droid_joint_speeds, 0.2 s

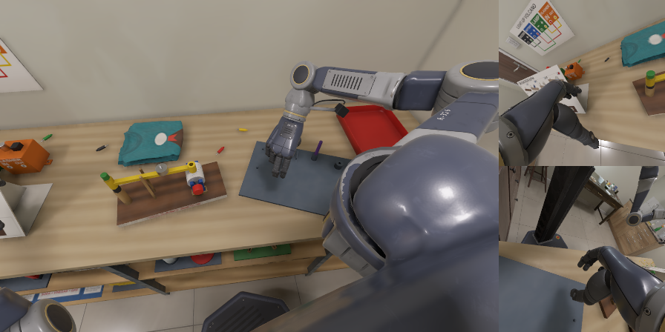R joints 77 92 -106 87 128 -87 -115, 349 -345 167, 1 2 -100, -47 88 1, 48, tips 15 15 125, 24 78 125, 7 78 125, -10 40 66, -21 39 60. L joints 11 47 -1 93 7 -103 -6, 572 264 259, 0 0 -100, -100 0 0, 96, tips 15 12 123, 21 -106 124, 4 -106 125, -13 -107 122, -28 -104 102. Torso joints 624. Base. Camera 94 -44 676, 49 -34 -80, -57 -82 0

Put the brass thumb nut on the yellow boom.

[0.57, 0.02, -0.20, -0.14, -0.12, -0.24, -0.69, 0.50, 0.000, 0.000, 0.000, 0.000, 0.000, 0.000, 0.000, 0.000, 0.000, 0.000, 0.000, 0.000, 0.000, 0.000, 0.000, 0.00, 0.02, 0.00, -0.01, 0.00, -0.01, 0.00, 0.00, 0.000, 0.000, 0.000, 0.000, 0.000, 0.000, 0.000, 0.000, 0.000, 0.000, 0.000, 0.000, 0.000, 0.000, 0.000, -0.008, 0.000, 0.000, 0.00]
